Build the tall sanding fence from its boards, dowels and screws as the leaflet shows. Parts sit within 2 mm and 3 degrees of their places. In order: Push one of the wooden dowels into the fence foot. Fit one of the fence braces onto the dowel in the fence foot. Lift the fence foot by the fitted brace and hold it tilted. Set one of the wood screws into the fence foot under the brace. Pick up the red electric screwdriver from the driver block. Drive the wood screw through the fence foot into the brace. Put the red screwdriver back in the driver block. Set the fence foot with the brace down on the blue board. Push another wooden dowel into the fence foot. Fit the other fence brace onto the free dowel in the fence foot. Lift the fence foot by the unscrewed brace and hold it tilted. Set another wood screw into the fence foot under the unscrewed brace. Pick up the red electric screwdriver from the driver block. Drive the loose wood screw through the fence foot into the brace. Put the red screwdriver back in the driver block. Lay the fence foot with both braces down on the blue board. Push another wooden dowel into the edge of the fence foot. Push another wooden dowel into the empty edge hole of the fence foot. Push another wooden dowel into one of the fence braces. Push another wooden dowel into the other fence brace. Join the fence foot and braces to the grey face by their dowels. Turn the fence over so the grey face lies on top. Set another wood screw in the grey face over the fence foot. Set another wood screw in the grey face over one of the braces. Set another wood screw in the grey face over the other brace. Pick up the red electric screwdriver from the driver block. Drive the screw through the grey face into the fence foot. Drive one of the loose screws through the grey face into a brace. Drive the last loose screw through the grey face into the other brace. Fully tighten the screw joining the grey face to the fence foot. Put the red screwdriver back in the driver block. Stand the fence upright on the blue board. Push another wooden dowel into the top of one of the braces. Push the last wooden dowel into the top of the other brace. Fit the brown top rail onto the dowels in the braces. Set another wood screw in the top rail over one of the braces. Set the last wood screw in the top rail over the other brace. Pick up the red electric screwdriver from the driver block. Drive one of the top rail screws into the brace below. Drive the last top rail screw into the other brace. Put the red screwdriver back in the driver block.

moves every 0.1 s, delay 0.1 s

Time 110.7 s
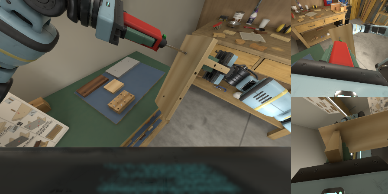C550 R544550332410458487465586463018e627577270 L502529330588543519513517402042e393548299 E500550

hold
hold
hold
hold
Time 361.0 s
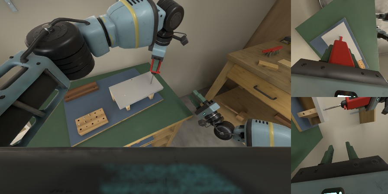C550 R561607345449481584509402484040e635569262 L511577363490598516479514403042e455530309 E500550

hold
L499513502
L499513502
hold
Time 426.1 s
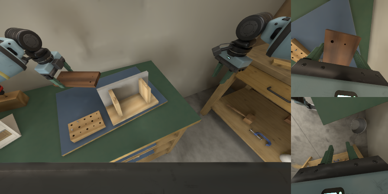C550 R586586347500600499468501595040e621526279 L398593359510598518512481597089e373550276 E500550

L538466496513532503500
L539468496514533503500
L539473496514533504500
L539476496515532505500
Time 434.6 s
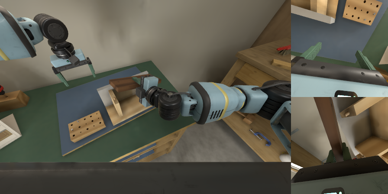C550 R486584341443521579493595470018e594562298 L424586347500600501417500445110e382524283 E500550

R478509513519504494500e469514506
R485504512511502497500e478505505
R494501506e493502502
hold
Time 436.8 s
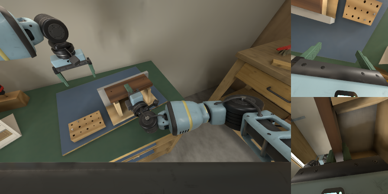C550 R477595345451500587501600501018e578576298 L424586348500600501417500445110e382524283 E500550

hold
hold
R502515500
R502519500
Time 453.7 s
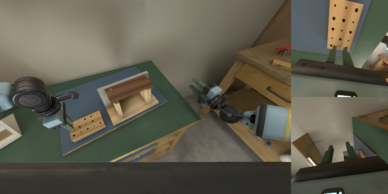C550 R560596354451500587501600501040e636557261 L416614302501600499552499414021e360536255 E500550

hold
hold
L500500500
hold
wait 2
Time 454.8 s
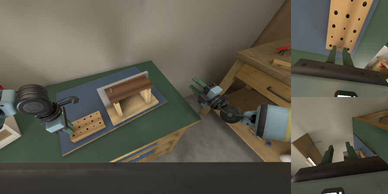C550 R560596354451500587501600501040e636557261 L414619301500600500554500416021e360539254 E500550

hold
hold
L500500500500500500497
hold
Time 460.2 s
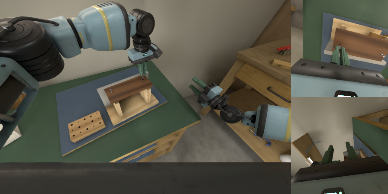C550 R560596354451500587501600501040e636557261 L496585357503600500415503447007e439528304 E500550

L500511500
L500507500
hold
hold
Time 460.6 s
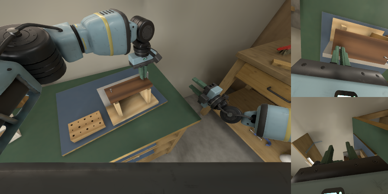C550 R560596354451500587501600501040e636557261 L496590357503600500415503447007e439530305 E500550

L500500500501500500514
hold
hold
hold
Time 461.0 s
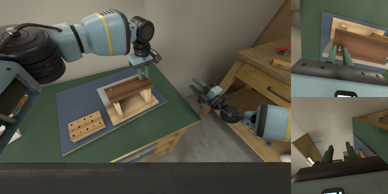C550 R560596354451500587501600501040e636557261 L496590357503600501415503447021e438530305 E500550

L500497500
L500483499
L499470499
L499477500
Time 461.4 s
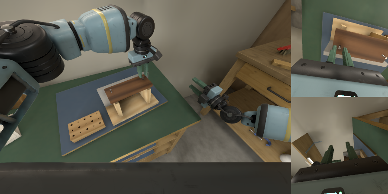C550 R560596354451500587501600501040e636557261 L496585357503600501415503447021e438529305 E500550

L500492500
hold
hold
R500498500 L500499500
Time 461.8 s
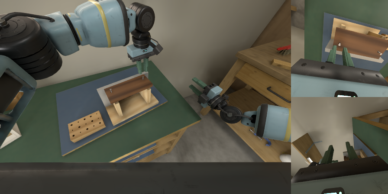C550 R560596354451500587501600500040e636557261 L496581357503600501415503447021e438526304 E500550

R500490500501500500500e501509489 L501490499501500500500e501508499
R500478500502500500500e500514478 L502477499502500500500e504513496
R502472500502501500500e497511474 L501470500e511509491
R501475499e493511476 L501475500501500500500e518504487
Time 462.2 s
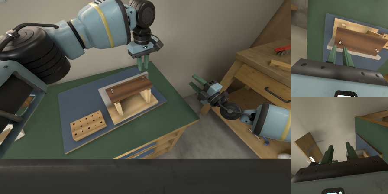C550 R560593358451498587501600503040e636565260 L496578361503600503415504447021e439533307 E500550

R501483500e489515477 L500484500500500500500e523501483
R501496500498500500500e486522478 L500495501498500500500e525503484
R501508499497500500500e487527482 L500507501497500500500e519509491
R501512499e493519491 L501512501
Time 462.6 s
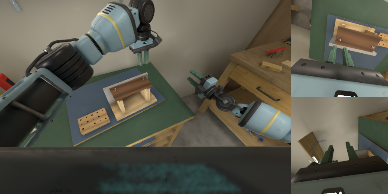C550 R560596369451499587502600502040e632579261 L496581371503600501415504447021e448542311 E500550

Re499506498 L500502501
hold
hold
hold
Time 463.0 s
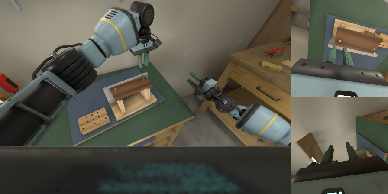C550 R560598368451500587501600501040e630584258 L496583371503600500415503447021e450545310 E500550

B498503498
B495507494
B491512489
B488517485
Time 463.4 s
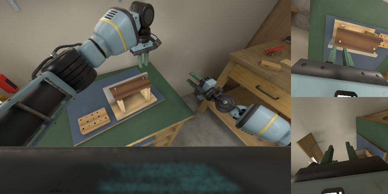C550 R560598368451500587501600501040e630584258 L496583371503600500415503447021e450545310 E500550

B485521481
B483525478
B481528476
B479531473
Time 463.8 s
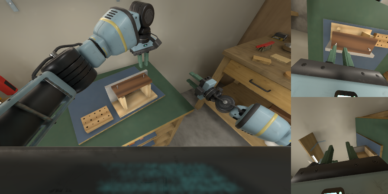C550 R560598368451500587501600501040e631584260 L496583371503600501415503447021e450545311 E500550

B477534470
B475536468
B474538468
B474538467
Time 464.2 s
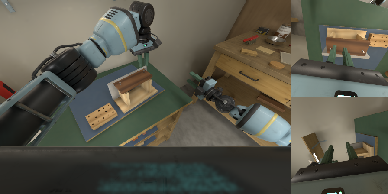C550 R560597368451500587501600501040e631584261 L496583371503600501415503447021e451545311 E500550

B474538466
B474538466
B475538468
B476536469
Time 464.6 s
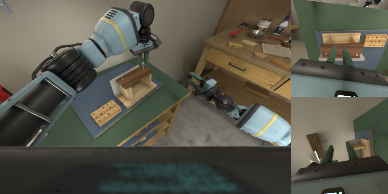C550 R560597368451500587501600501040e631584261 L496582371503600501415503447021e451545311 E500550

B477534471
B479531473
B481528475
L501500501 B483524478
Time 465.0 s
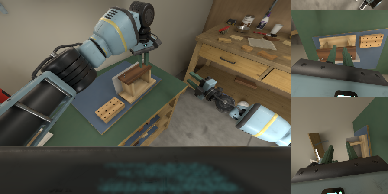C550 R560597368451500587501600501040e631584260 L496582371503600501415503447021e451545311 E500550

B485521482
B488517486
B492512489
B495507493
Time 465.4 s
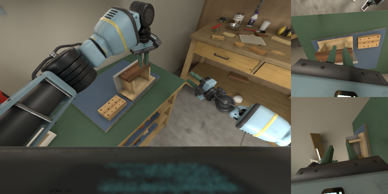C550 R560597368451500587501600501040e631584259 L496582371503600501415503447021e451545311 E500550

hold
hold
hold
hold
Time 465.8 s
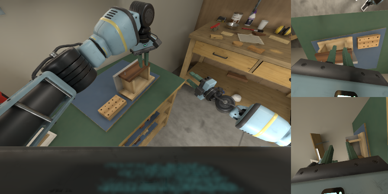C550 R560597368451500587501600501040e630584258 L496582371503600501415503447021e450544310 E500550

hold
L479496493500496500500
L459493486500491500500e446512504
L447492484500489499500e434504501
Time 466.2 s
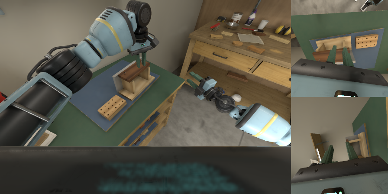C550 R560598368451500587501600501040e629584258 L490581369503600501418503444021e445546311 E500550

L446491482499489499503e435493495
L446492482498487500500e438486491
L447493482498485500503e441483486
L446497484499481500500e445485482
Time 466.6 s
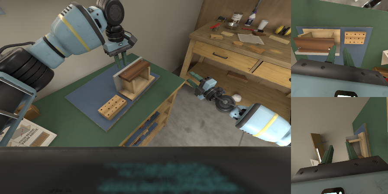C550 R560597368451500587501600501040e630584258 L468577362503600501429503429027e418544309 E500550

L445498486499477500504e450488479
L444503488498471499500e455496478
L445507490498466499506
L446509492499462500500
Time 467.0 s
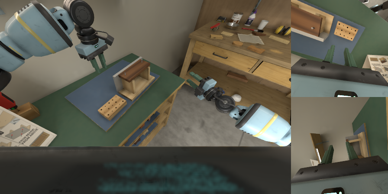C550 R560598368451500587501600501040e630584258 L444578356503600501461502408037e396540301 E500550

L447512493499460500508
L447512493499460500500
L447511493499460500507
L447512493499459500500e475502475
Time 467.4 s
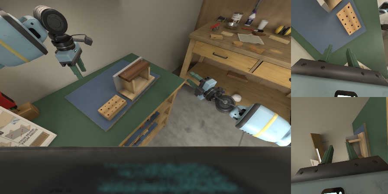C550 R560597368451500587501600501040e630584258 L421582352502600501519500402051e381543290 E500550

L446512493500459500505
L446511493500459500500
L446511493499459500503
L446508492499461500500
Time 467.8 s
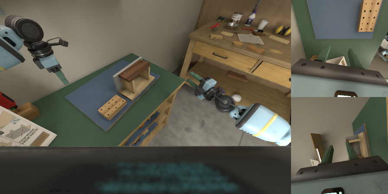C550 R560597368451500587501600501040e630584258 L397588349502600500573499431060e371545280 E500550

L446505491500463500504
L446502489500465501500
L446499488500467501500e489496481
L447496487500468500500e490494483
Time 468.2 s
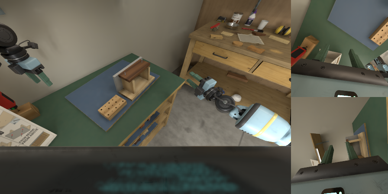C550 R560597368451500587501600501040e630584258 L374589345501600500598499480064e365546271 E500550

L447493486500470500500
L447493486500471501500
L446491486500471501500
L447493486500471500500
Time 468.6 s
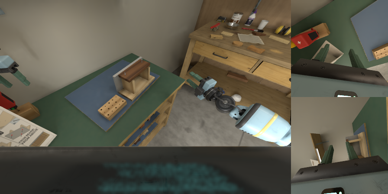C550 R560597368451500587501600501040e630584258 L351586338501600501597499525064e361544264 E500550

L447493486500471500500
L448495487500471501500
L451498488500473501500
L469501492500483501500
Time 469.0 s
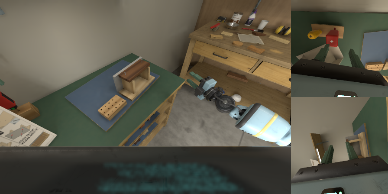C550 R560597368451500587501600501040e630584258 L328584332501600500577499564064e362543264 E500550

L489502498
hold
hold
hold
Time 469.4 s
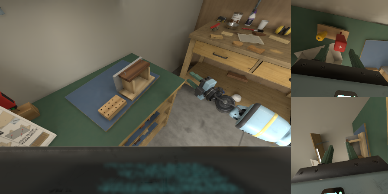C550 R560597368451500587501600501040e630584258 L323585331500600500570500571064e363542266 E500550

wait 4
L501500500
hold
hold
L501508500
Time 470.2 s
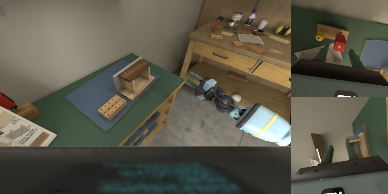C550 R560597368451500587501600501040e630584258 L323585331500600500570500571064e362542266 E500550

L502518501501501500500
L501526501
L500529501e498507497
L501530501
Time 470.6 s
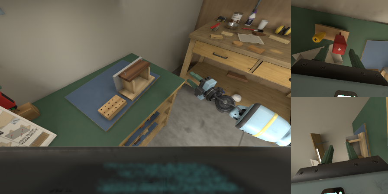C550 R560597368451500587501600501040e630584258 L323591331500600501571499571064e362545265 E500550

L501529500
L500528500500500499500
L500525500
L500520501
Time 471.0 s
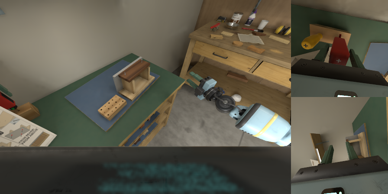C550 R560597368451500587501600501040e630584258 L323604331500600501571499571064e362549264 E500550

L500513500
L500506500
L500502500
hold
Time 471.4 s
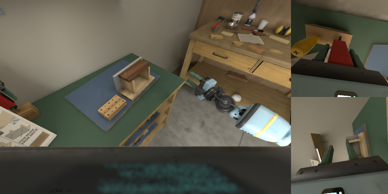C550 R560597368451500587501600501040e630584258 L323610331501600501571499571064e362551265 E500550

L500501500500500500460
L500501500500500500460
L500501500500500500460
L500501500500500500460
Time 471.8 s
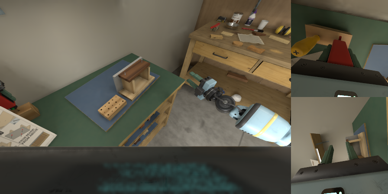C550 R560597368451500587501600501040e630584258 L323610331500600501571499571044e362551265 E500550

L502501502500501500490
L502501502500501499490
L502501501500500499490
hold
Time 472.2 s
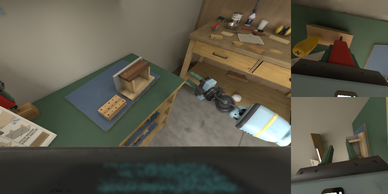C550 R560597368451500587501600501040e630584258 L323610331500600500571500571042e362551265 E500550

hold
hold
hold
hold
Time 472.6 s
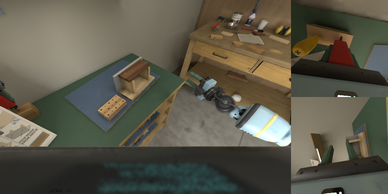C550 R560597368451500587501600501040e630584258 L323610331499600500571500571042e362551265 E500550

L502487501
L502474502
L501466501
L502465501
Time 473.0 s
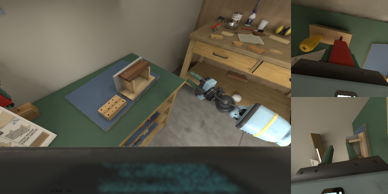C550 R560597368451500587501600501040e630584258 L323604331500600500571500571042e362549265 E500550

L502463502
L504463505501500500500
L515474515
L528486527
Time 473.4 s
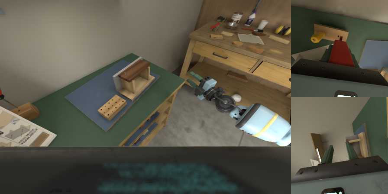C550 R560597368451500587501600501040e630584258 L325589333500600501571499571042e362544266 E500550

L534495534e515495523
L532498532
L520498519501500500500
L507499506
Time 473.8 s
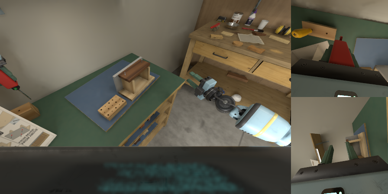C550 R560597368451500587501600501040e630584257 L338587346500600500571500570042e368542275 E500550

hold
hold
hold
hold
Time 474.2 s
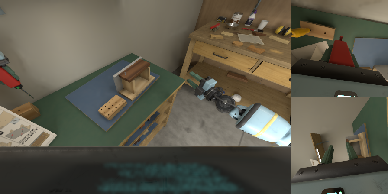C550 R560597368451500587501600501040e630584258 L339587346500600501571499570042e369543276 E500550

B502498500
B507494500
B514487499
B522480499
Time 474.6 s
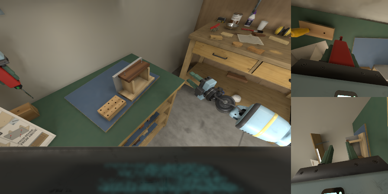C550 R561597368451500587502600501040e630584258 L339587347501600502571498570042e368543276 E500550

B528475499
B532471499
B535468498
B538466498
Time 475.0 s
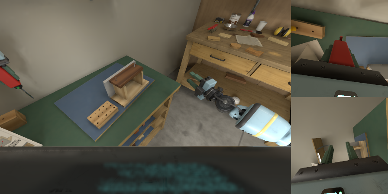C550 R560597368451500587501600501040e628584256 L339587346500600501571499570042e367543274 E500550

B538466499
B536467499
B533470499
B529474499
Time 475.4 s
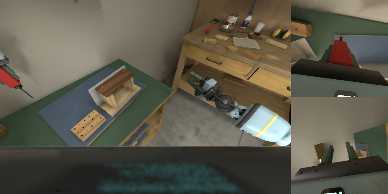C550 R560598368451500587501600501040e628584255 L338587346500600501571499570042e366543273 E500550

B523479499
B516485499
B509492499
hold
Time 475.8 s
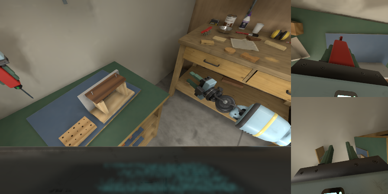C550 R560598368451500587501600501040e629584257 L338587346500600501571499570042e367542275 E500550

hold
hold
hold
hold
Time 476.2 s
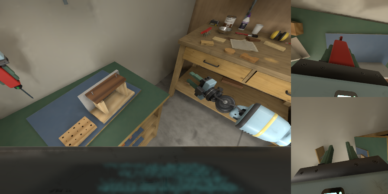C550 R560597368451500587501600501040e630584258 L339587346501600501571499570042e369543276 E500550

hold
hold
hold
L516502494500499500500
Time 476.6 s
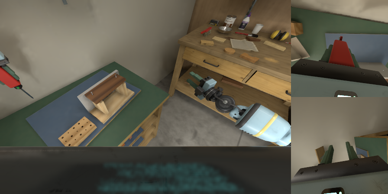C550 R560597368451500587501600501040e630584258 L339587346500600501571499570042e369543276 E500550

L532506488500498500500
L540508483500497500500
L545508481500497499500
L549509479500496498500
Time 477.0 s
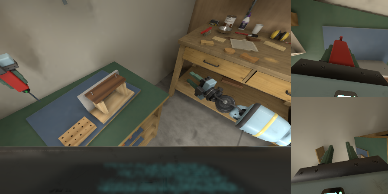C550 R560597368451500587501600501040e630584258 L352590341499600501569499573042e363545267 E500550

L551509479500496498500
L552507480500496499500
L553502482500496499500e497498492
L552497483499495499500
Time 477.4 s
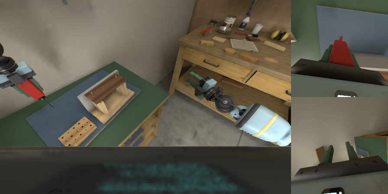C550 R560597368451500587501600501040e630584258 L373593333500600501564499577042e359547258 E500550

L552489486500494499500
L552484489500494499500
L550477492500493499500
L548472494499493499500
